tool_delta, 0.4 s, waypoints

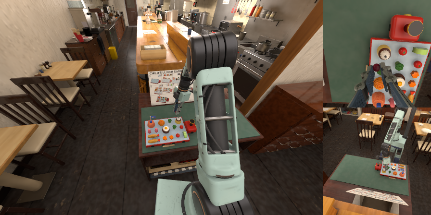R 106 570 530, -13 99 -6, 48 1 -88, 17. Base. Camera 707, 0 71 70, 100 0 0

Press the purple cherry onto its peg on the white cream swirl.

R503528512498516491483
